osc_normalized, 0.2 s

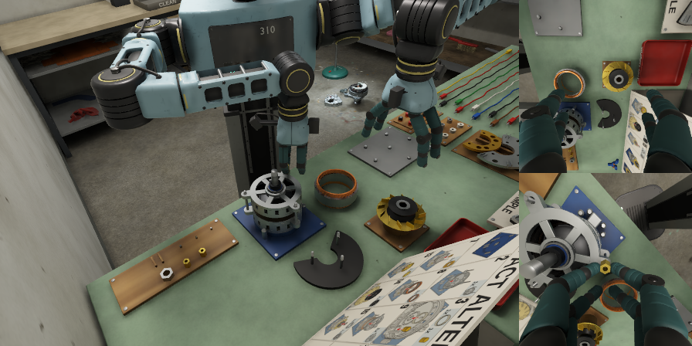R 333 54 121, 0 0 -100, -96 28 0, 11, tips 19 -14 131, 19 14 131, -19 12 131, -19 -12 131. L 423 241 220, 0 0 -100, 87 49 0, 110, tips 19 63 131, 19 -63 131, -19 -63 131, -19 63 132. Base. Camera 917 -51 611, -76 3 -65, 11 99 -9

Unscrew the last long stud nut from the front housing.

[-0.022, 0.000, 0.004, 0.004, -0.003, 0.228, 1.00, 0.000, 0.121, -0.059, 0.000, -0.154, -0.096, 0.000, -0.157, -0.100, 0.000, 0.160, -0.100, 0.000, 0.000, 0.000, 0.000, 0.000, 0.000, -0.97, 0.000, 0.000, 0.000, 0.000, 0.000, 0.000, 0.000, 0.000, 0.000, 0.000, 0.000, 0.000, 0.000, 0.000, 0.000]
